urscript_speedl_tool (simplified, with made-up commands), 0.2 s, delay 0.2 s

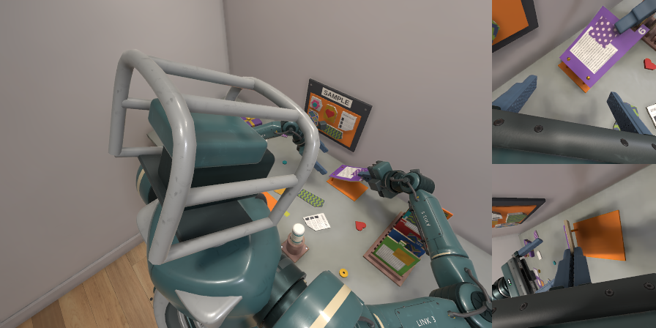R 386 674 549, -26 65 71, 44 74 -51, 4. L 273 690 646, 68 71 -18, -25 0 -97, 110. Base. Camera 774, -3 73 68, 100 4 0

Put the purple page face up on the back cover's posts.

right: speedl(in_tool([-0.006, 0.048, 0.025, -0.15, -0.01, -0.03]), a=5)
right: rq_move(254)
left: speedl(in_tool([0.000, 0.000, 0.000, 0.00, 0.00, 0.00]), a=5)
left: rq_move(0)
set_base([0.000, 0.000, 0.00])
